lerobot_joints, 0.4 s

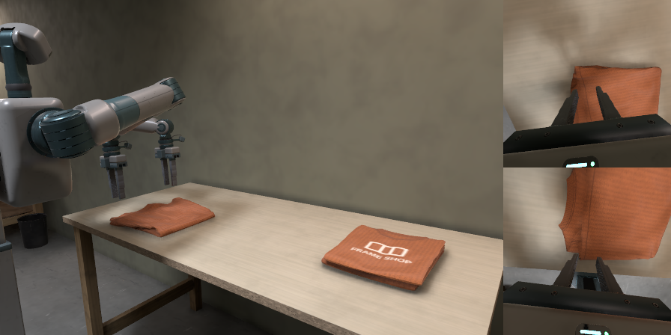R joints 105 -9 -111 106 -79 69 109, 407 135 121, 0 -9 -100, -1 -100 9, 45. L joints 92 28 -99 86 94 -79 -123, 673 133 121, 0 -6 -100, -1 -100 6, 45. Torso joints 707. Base. Camera -354 -1203 503, 76 62 -19, 63 -78 -3
{"right_j1.pos": 105.4, "right_j2.pos": -9.2, "right_j3.pos": -110.6, "right_j4.pos": 105.7, "right_j5.pos": -78.6, "right_j6.pos": 69.1, "right_j7.pos": 109.5, "right_grip.pos": 35, "left_j1.pos": 91.7, "left_j2.pos": 28.0, "left_j3.pos": -99.2, "left_j4.pos": 86.0, "left_j5.pos": 93.9, "left_j6.pos": -78.9, "left_j7.pos": -122.9, "left_grip.pos": 35, "t1.pos": 707.0, "forward.pos": 0.0, "left.pos": 0.0, "turn_left.pos": 0.0}

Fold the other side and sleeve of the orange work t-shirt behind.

{"right_j1.pos": 101.2, "right_j2.pos": -11.9, "right_j3.pos": -115.8, "right_j4.pos": 106.0, "right_j5.pos": -84.2, "right_j6.pos": 65.0, "right_j7.pos": 113.8, "right_grip.pos": 35, "left_j1.pos": 87.9, "left_j2.pos": 26.8, "left_j3.pos": -101.9, "left_j4.pos": 87.4, "left_j5.pos": 88.6, "left_j6.pos": -76.7, "left_j7.pos": -119.3, "left_grip.pos": 35, "t1.pos": 708.7, "forward.pos": 0.0, "left.pos": -0.2, "turn_left.pos": 0.0}
